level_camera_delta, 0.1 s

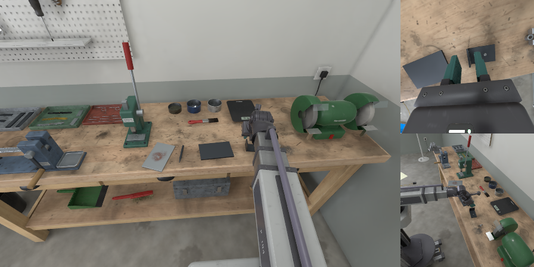R 231 576 615, 4 87 49, 100 0 -7, 30. Base. Camera 670, 0 68 73, 100 0 0

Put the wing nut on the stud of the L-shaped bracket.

R544511503484496499504 B500500500
